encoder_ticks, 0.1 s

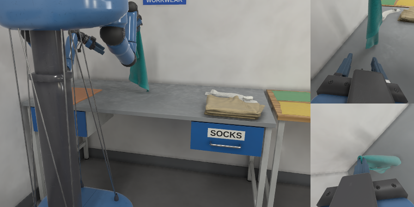R joints -8 57 105 -1 -109 46, 711 -128 1232, 79 10 -60, -34 -75 -57, 3. L joints 6 39 104 48 -103 -53, 661 116 1087, 47 -67 -57, -88 -38 -28, 59. Torso joints 577. Base. Camera -1186 -758 1319, 92 25 -30, 26 -97 0
1955,2699,3239,2039,809,2567,3,2117,2494,3229,2589,879,1448,59,577,0,0,2048

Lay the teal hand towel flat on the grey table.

1957,2700,3240,2043,809,2792,1,2117,2494,3229,2589,879,1449,59,577,0,0,2048
